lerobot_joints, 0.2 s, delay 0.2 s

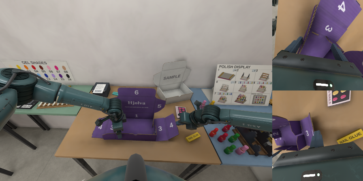R joints 76 63 -110 109 -118 36 -115, 454 -241 902, 37 30 -88, -4 -94 -33, 0. L joints 89 22 -123 98 -106 57 6, 442 98 883, 14 3 -99, 97 22 14, 98. Torso joints 496. Base. Head 0 40. Camera 111 -1 1434, 77 0 -64, 0 -100 0
{"right_j1.pos": 76.4, "right_j2.pos": 63.1, "right_j3.pos": -109.5, "right_j4.pos": 109.2, "right_j5.pos": -118.2, "right_j6.pos": 35.6, "right_j7.pos": -115.2, "right_grip.pos": 0, "left_j1.pos": 88.9, "left_j2.pos": 22.3, "left_j3.pos": -123.3, "left_j4.pos": 97.7, "left_j5.pos": -105.9, "left_j6.pos": 57.3, "left_j7.pos": 5.6, "left_grip.pos": 89, "t1.pos": 495.7, "forward.pos": 0.0, "left.pos": 0.0, "turn_left.pos": 0.0, "pan.pos": -0.1, "tilt.pos": 40.1}

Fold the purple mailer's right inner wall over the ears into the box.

{"right_j1.pos": 87.9, "right_j2.pos": 43.1, "right_j3.pos": -109.2, "right_j4.pos": 103.3, "right_j5.pos": -99.7, "right_j6.pos": 62.5, "right_j7.pos": -114.0, "right_grip.pos": 14, "left_j1.pos": 87.4, "left_j2.pos": 22.1, "left_j3.pos": -123.2, "left_j4.pos": 95.3, "left_j5.pos": -103.1, "left_j6.pos": 56.3, "left_j7.pos": 2.0, "left_grip.pos": 89, "t1.pos": 494.5, "forward.pos": -0.1, "left.pos": 0.0, "turn_left.pos": 0.0, "pan.pos": -0.1, "tilt.pos": 40.1}
